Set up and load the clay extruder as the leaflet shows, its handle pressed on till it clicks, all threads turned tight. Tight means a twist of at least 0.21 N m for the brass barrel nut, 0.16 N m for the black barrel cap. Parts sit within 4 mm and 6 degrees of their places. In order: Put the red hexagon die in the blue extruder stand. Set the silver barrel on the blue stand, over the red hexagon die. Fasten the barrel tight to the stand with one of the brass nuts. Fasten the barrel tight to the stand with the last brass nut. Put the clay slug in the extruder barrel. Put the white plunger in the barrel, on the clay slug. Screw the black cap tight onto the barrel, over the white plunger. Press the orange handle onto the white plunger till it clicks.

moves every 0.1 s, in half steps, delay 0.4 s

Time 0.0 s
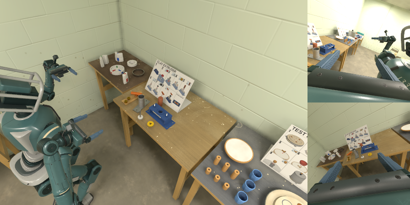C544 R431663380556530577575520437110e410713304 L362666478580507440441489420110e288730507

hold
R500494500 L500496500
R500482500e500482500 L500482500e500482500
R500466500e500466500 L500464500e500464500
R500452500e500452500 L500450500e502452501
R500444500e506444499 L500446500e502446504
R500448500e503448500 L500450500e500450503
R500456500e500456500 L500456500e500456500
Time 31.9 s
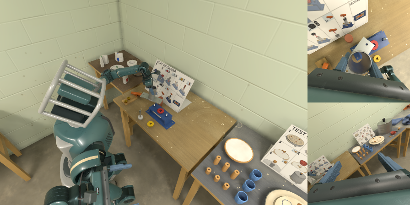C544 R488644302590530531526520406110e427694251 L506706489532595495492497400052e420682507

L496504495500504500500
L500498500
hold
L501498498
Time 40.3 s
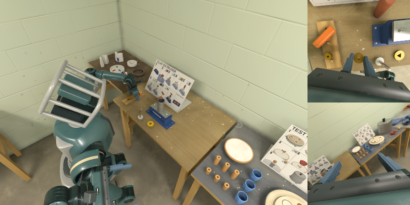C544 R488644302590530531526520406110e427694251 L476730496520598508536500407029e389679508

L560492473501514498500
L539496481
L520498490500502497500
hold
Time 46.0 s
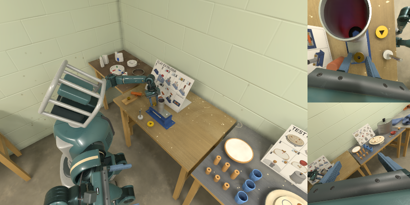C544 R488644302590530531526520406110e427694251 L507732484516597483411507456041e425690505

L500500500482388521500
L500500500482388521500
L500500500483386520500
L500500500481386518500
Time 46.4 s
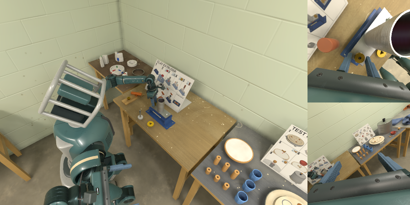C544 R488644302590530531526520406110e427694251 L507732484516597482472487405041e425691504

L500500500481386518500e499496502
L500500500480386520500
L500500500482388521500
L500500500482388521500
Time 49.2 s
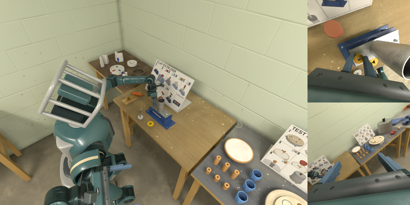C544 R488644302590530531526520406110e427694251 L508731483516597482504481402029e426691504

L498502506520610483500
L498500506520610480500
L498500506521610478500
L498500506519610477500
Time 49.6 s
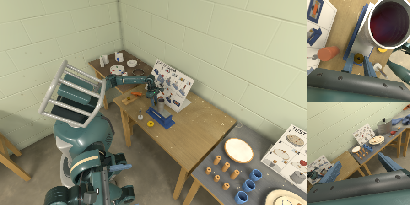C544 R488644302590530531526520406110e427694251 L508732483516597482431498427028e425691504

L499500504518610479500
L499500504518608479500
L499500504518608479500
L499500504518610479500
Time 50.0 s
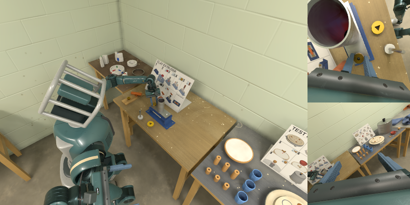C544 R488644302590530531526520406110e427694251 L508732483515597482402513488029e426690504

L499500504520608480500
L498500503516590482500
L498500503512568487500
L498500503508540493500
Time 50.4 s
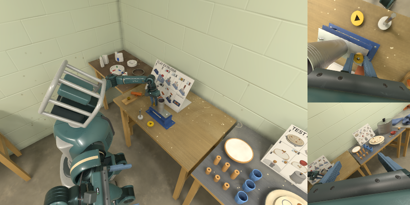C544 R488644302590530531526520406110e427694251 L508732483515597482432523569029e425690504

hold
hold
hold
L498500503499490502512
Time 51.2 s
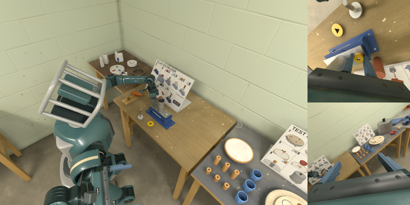C544 R488644302590530531526520406110e427694251 L508732483516597482498518598029e425690505

L500502500483394520500
L500500500481388518500
L500498500481388518500
L500500500482388521500
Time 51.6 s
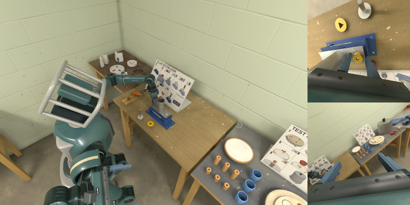C544 R488644302590530531526520406110e427694251 L507732484515597483466522592041e425689505

L500500500482386521500
L500502500482386521500
L500500500481386518500
L500500500481386518500
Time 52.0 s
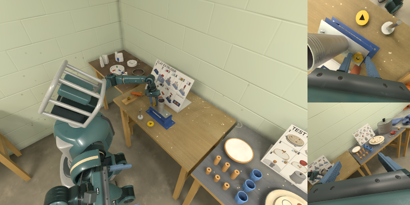C544 R488644302590530531526520406110e427694251 L507732484516597483410522538041e425689505

L500500500480386520500
L500500500482388521500
L501500498482388521500
L500500500483386520500
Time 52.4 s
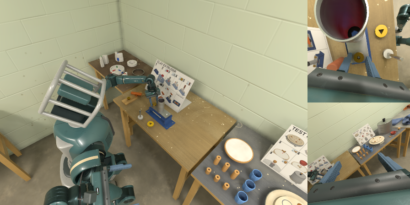C544 R488644302590530531526520406110e427694251 L507732484515597483409507459041e425690505

L500500500481386518500
L500500500480386520500
L500500500480386520500
L500500500482388521500
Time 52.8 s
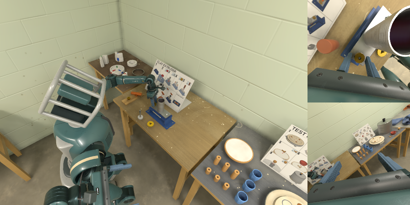C544 R488644302590530531526520406110e427694251 L507732484515597483468488406041e425691504

L499500502482388521500
L500500500482386521500
L500500500483386520500
L500500500483388520500
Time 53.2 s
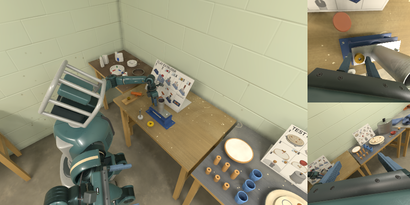C544 R488644302590530531526520406110e427694251 L507732484516597482548477416041e425692504

L500500500480388520500
L500500500480386520500
L500500500483392520485e500498500
L500500500486422515500
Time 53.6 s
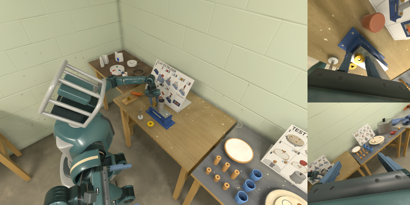C544 R488644302590530531526520406110e427694251 L507732484516597483596481480041e425692504

L500500500492456507500
L502500501499492502500
L503500500504522495500
L503500500510554490497
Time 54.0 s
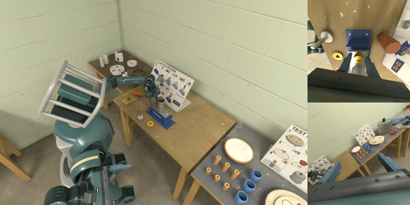C544 R488644302590530531526520406110e427693251 L507732484515597483582497557036e426693504

L503500500514578485500
L503500500516596482506
L501500498517604480500
L501500498518608479500
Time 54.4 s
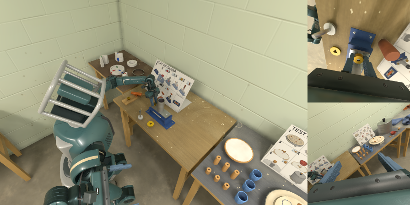C544 R488644302590530531526520406110e427694251 L507732484515597482575500566028e425693504

L498500499517610478500
L498502499517610478500
L497502500517610480500
L497502500517610480500
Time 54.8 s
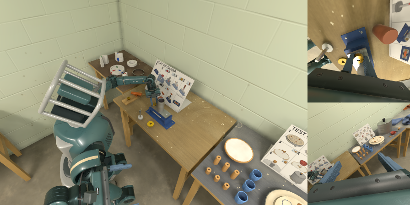C544 R488644302590530531526520406110e427694251 L507732484514597483599487509029e426692504

L496502499519610482500
L494502501519608482500
L496502502519608482500
L495502504519610482500
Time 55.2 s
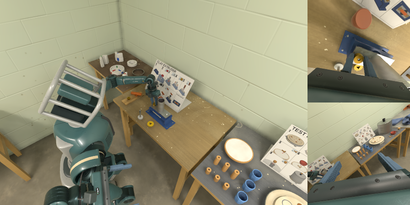C544 R488644302590530531526520406110e427694251 L508732484516597483573477435029e426692504

L495502504519610482500
L495504504519608482500
L496504505519608482500
L496502505519608482500
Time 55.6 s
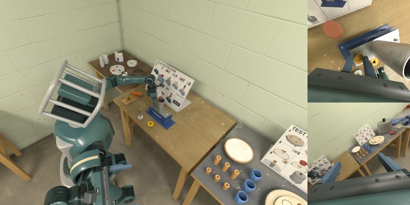C544 R488644302590530531526520406110e427694251 L508732483516597482502482402029e426691504

L496502505519608482500
L498500506520608480500
L498500506521608478500
L498500506519608477500
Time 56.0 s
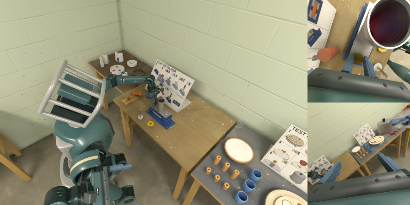C544 R488644302590530531526520406110e427694251 L508732483516597482430498428028e425691504

L498500506518610479500
L499500504518610479500
L499500504520608480500
L499500504518608479500
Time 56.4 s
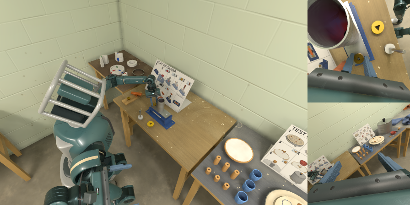C544 R488644302590530531526520406110e427694251 L508732483515597482401513488029e426691504

L499500504517606480500
L499500504516590482500
L499500504512568487500
L499500504508538493500
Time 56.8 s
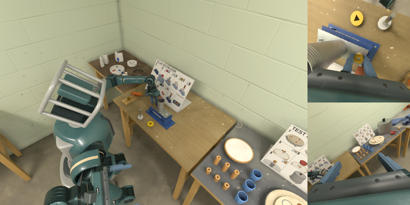C544 R488644302590530531526520406110e427694251 L508732483515597482432523570029e426690504

L499500504504514498500
hold
hold
L499500504499490502512
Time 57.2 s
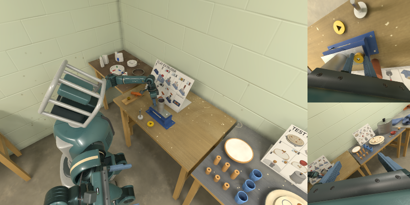C544 R488644302590530531526520406110e427694251 L508732483516597482491520598029e425690505

L499500504498476503500
L499500502494452508500
L498500499488428513500e499496502
L498500499484408518500
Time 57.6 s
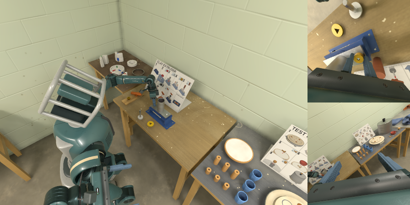C544 R488644302590530531526520406110e427694251 L508732483515597482498518598029e425690505

L500500500483394520500
L500500500483388520500
L500502500481386518500
L500502500480386520500
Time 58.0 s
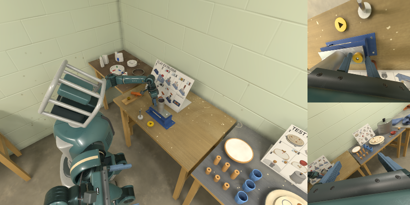C544 R488644302590530531526520406110e427694251 L507732484516597483466522592041e425690505

L500500500480388520500
L500498500482388521500
L500500500483386520500
L500500500483386520500
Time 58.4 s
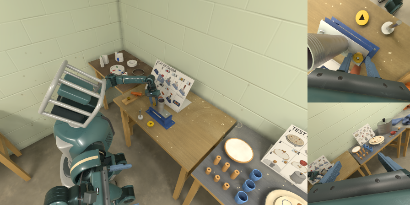C544 R488644302590530531526520406110e427694251 L507732484516597483410521538041e425690505

L500500500480388520500
L500500500480386520500
L500500500482386521500
L500500500483386520500
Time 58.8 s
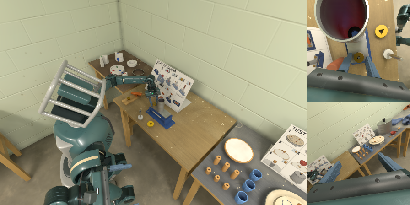C544 R488644302590530531526520406110e427694251 L507732484515597483409507458041e425691504

L500500500483388520500e499496502
L500500500480388520500
L500500500480386520500
L500500500482386521500
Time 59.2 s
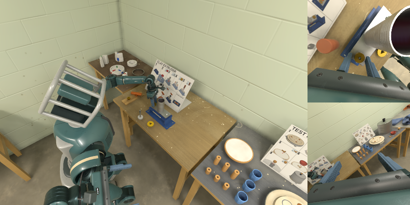C544 R488644302590530531526520406110e427694251 L507732484515597482468488406041e425691504

L500500500482388521500
L500500500483386520500
L500502500483386520500
L500500500480386520500
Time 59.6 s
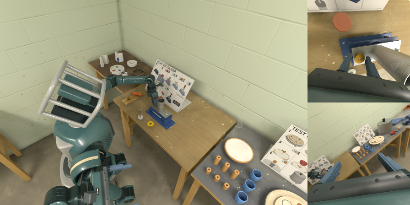C544 R488644302590530531526520406110e427694251 L507732484516597482548477415041e425691504

L500500500480386520500
L500500500482388521500
L500500500483394520475
L500500500488420513500
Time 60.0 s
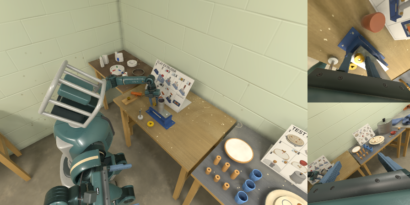C544 R488644302590530531526520406110e427693251 L507732484516597483596481480041e425692504

L500500500492454507500
L500500500499492502500
L502500501502522497500
L502500501509554492500
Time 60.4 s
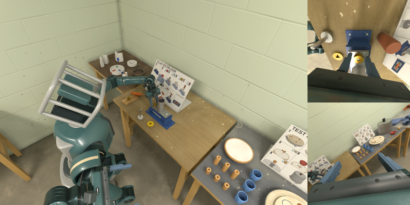C544 R488644302590530531526520406110e427693251 L507732484515597483582497557039e426693504

L502500501514578485500
L502500501517596480500
L500500500519606477500
L500500500519610474500
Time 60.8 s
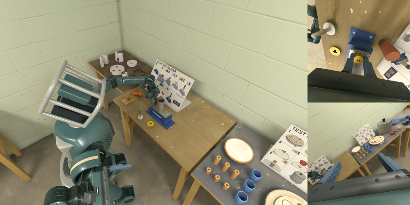C544 R488644302590530531526520406110e427693251 L507732484515597482575501567027e426693504

L500500500518610476500
L498502499518610476500
L497502500517610478500
L497502500517610478500
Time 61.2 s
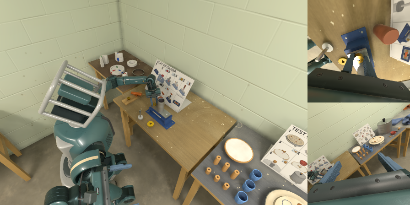C544 R488644302590530531526520406110e427693251 L508732484514597482599488509028e426693504

L496502502518610479500
L496502502518610479500
L496502502519610482500
L495502504519610482500
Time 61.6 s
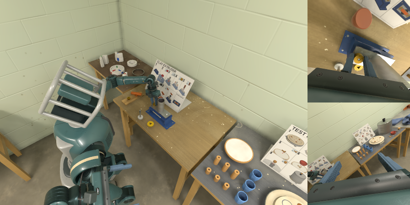C544 R488644302590530531526520406110e427694251 L508732484515597483573477435029e426692504

L495504504520610480500
L495504504520610480500
L496504505522610481500
L496502505520610483500
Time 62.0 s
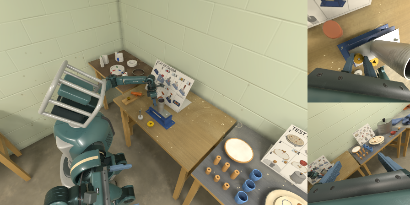C544 R488644302590530531526520406110e427694251 L508732483516597482502481402028e426692504

L498502506520610480500
L498502506521610478500e492490504
L498502506521610476500
L498500506521608476500
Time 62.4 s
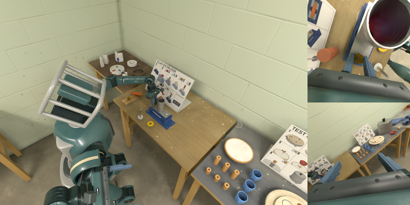C544 R488644302590530531526520406110e427694251 L508732483516597482437496422028e425691504

L498500506519610474500
L498500506518610476500
L499500504517606478500
L499500504517596480500
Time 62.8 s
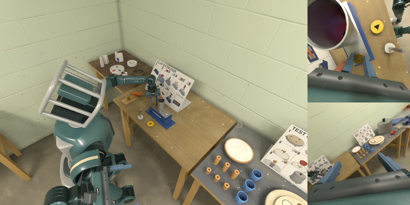C544 R488644302590530531526520406110e427693251 L508732483514597482401514500028e426690504

L499500504515582484500
L499500504512562487500
L499500504507544490500
L499500504505526494500
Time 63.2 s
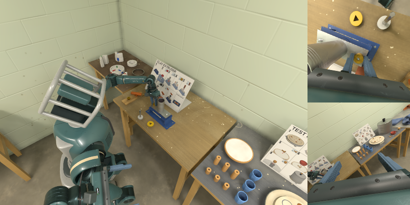C544 R488644302590530531526520406110e427694251 L507732483514597482433523571029e426690505

hold
hold
L499502504501504498514
hold
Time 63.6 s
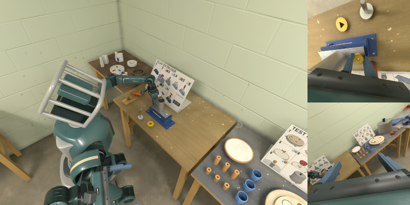C544 R488644302590530531526520406110e427694251 L507732483515597482474521594029e425689505

L499500502
hold
hold
hold
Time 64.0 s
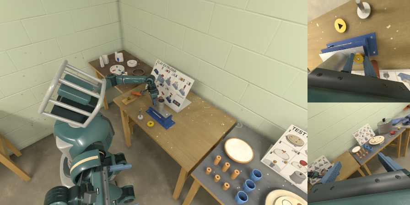C544 R488644302590530531526520406110e427694251 L508732483515597483478521595029e425689505

L498482503
L492462507500496500500
L482440514498478503500
L471434523497456508500
L455446534494432511500
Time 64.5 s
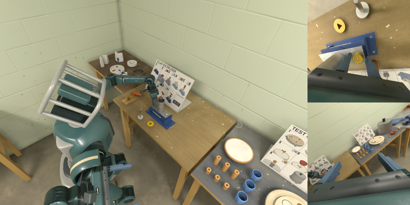C544 R488644302590530531526520406110e427694251 L507732484516597483479520596043e425689505

L443468537493414512500
L437488538493406512500
L439500535492402511500
L446508532493402510500
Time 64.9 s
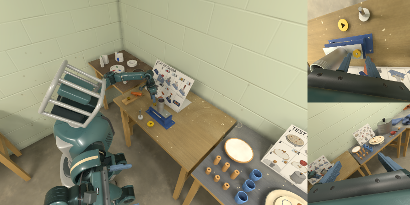C544 R488644302590530531526520406110e427694251 L505724486516597483469521593043e422685506

L450510530491402508516
L451512529492402507500
L451516529492402504500
L453516527493402502500
